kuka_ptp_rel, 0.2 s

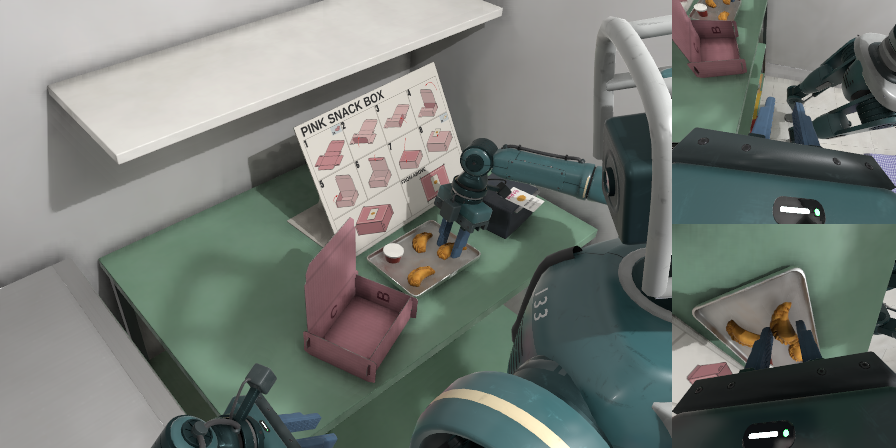R joints 39 53 -44 81 73 -81 -61, 486 -354 840, 5 21 -98, -98 22 0, 33. L joints 24 82 -41 122 -50 61 -82, 303 200 988, -14 -81 -57, -98 17 0, 26. Torso joints 436. Base. Camera -37 512 1727, 54 -55 -64, -71 -70 0

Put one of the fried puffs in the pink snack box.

R: PTP_REL {A1 1.65, A2 -0.08, A3 0.82, A4 3.96, A5 -0.36, A6 -2.69, A7 8.18}
R: GRIP(29.7)
L: PTP_REL {A1 0.07, A2 -0.13, A3 0.00, A4 -0.08, A5 -0.08, A6 0.09, A7 0.11}
